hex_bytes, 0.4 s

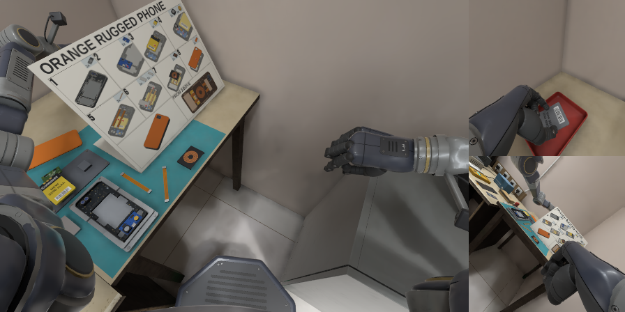R 204 380 225, -37 89 27, -88 -43 20, 0, tips 21 44 80, 17 48 124, 6 43 74, -10 40 66, -22 39 60. L -465 424 648, 45 84 30, 56 0 -83, 22, tips 15 -20 124, 15 -71 126, 7 -44 68, -10 -41 60, -22 -41 54. Base. Head 6 56. Camera 487, 0 83 56, 100 0 0

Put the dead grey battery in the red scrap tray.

800800800800800800FFF8008008008008008008008008008008008008008008008117F480A81380C802EC1800800800800800800800800800800800800800800800800800800800800
